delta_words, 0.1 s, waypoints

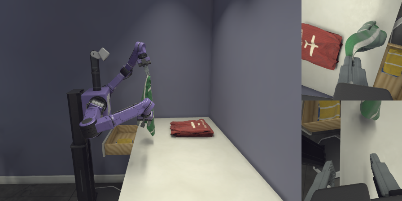R -62 422 1253, -14 74 66, 99 10 10, 59. L -26 120 1506, 24 96 -14, -97 25 -1, 2. Base. Camera 1456, -1 21 98, 100 3 0

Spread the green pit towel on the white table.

R left 3 down 15 near 51 tipnear 3 close 3 L right 14 down 15 near 67 tipnear 4 tipleft 1 close 1 B500500499
